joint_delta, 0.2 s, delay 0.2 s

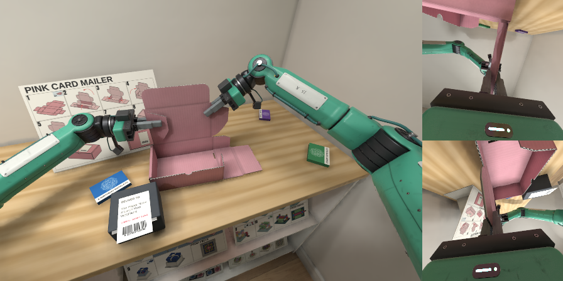R joints 84 21 -69 75 -59 73 -54, 646 52 187, -21 77 -60, -96 -26 0, 3. L joints 44 62 -41 106 146 -42 109, 596 210 172, 27 -96 -3, 96 27 2, 8. Torso joints 546. Base. Camera 140 7 487, 76 5 -64, 7 -100 0

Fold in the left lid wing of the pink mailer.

R493496501503493495506497 L470498521502486499495492 T502 B500500500
